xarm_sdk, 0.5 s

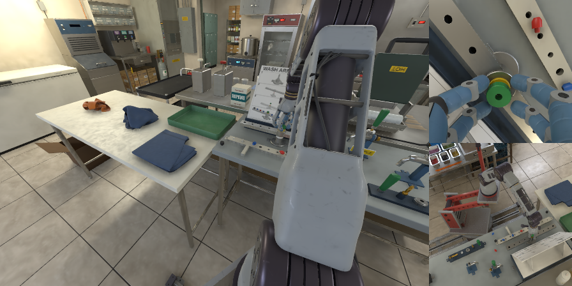R 696 -502 985, 1 -1 -100, 7 100 -1, 25, tips 19 -20 146, 18 20 147, -18 20 147, -18 -20 147. Base. Head -31 37. Camera 289 145 1388, 69 -41 -60, -52 -86 0
arm.set_servo_cartesian([695.6, -502.5, 985.1, -179.4, 0.5, 176.1])
arm.set_gripper_position(166)
arm.move_thumb(18.6, -20.4, 146.3)
arm.move_index(18.4, 20.1, 146.5)
arm.move_middle(-18.4, 20.3, 146.5)
arm.move_ring(-18.4, -20.1, 146.6)
base.move(0.0, 0.0, 0.0)
head.move(-31.0, 36.9)

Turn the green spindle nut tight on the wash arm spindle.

arm.set_servo_cartesian([695.9, -502.3, 985.6, -179.4, 0.3, 204.2])
arm.set_gripper_position(93)
arm.move_thumb(18.6, -14.8, 146.3)
arm.move_index(18.4, 13.3, 146.6)
arm.move_middle(-18.4, 13.5, 146.5)
arm.move_ring(-18.4, -13.1, 146.7)
base.move(0.1, 0.0, 0.0)
